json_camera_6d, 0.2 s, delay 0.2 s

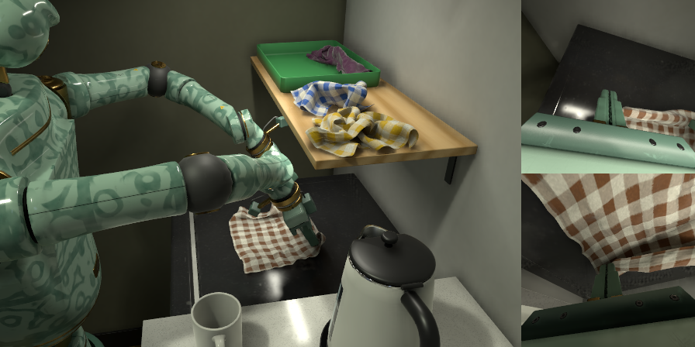R 122 154 1023, 47 75 46, -7 -48 87, 2. L 86 6 1196, 65 59 48, 22 46 -86, 2. Base. Camera 679, -1 -87 -48
{"right": {"position": [0.122, 0.154, 1.023], "rotation": [-0.879, 0.444, 0.175, -0.072, -0.484, 0.872], "gripper": 0.002}, "left": {"position": [0.086, 0.006, 1.196], "rotation": [0.729, -0.662, -0.174, 0.216, 0.463, -0.860], "gripper": 0.002}, "base": [0.000, 0.000, 0.000]}

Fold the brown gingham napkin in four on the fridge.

{"right": {"position": [0.091, 0.141, 1.008], "rotation": [-0.931, 0.344, 0.120, -0.065, -0.483, 0.873], "gripper": 0.001}, "left": {"position": [0.055, -0.014, 1.179], "rotation": [0.747, -0.644, -0.164, 0.214, 0.467, -0.858], "gripper": 0.002}, "base": [0.000, 0.000, 0.000]}
